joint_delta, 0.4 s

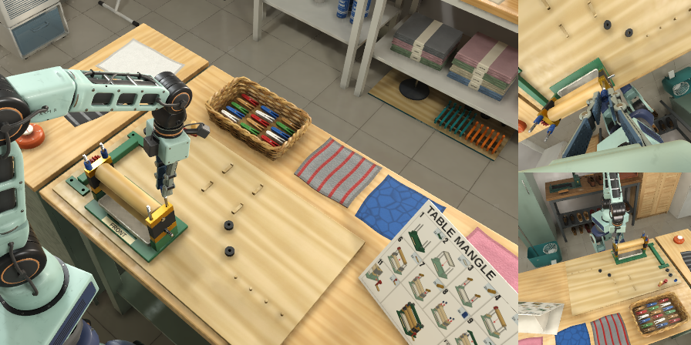R joints 34 9 6 113 0 69 6, 344 -165 248, -16 9 -98, -55 -83 1, 16. Torso joints 415. Base. Camera -270 -619 1253, 58 20 -79, 37 -93 3

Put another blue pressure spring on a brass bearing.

R499507499509499484501493 B500500500
